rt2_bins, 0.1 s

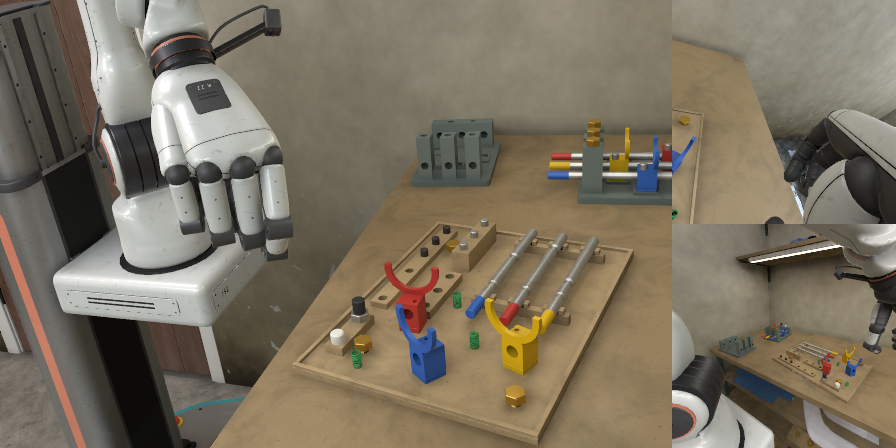R 427 -326 212, 0 0 -100, 70 -72 0, 27, tips 23 30 159, 24 95 156, 9 62 106, -14 57 94, -30 56 85. Base. Camera 766 -903 541, -36 83 -42, 93 34 -13

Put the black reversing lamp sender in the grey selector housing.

0 130 136 120 128 128 114 224 128 131 128 128 126 128 128 128 128 128 128 128 128 128 128 128 128 128
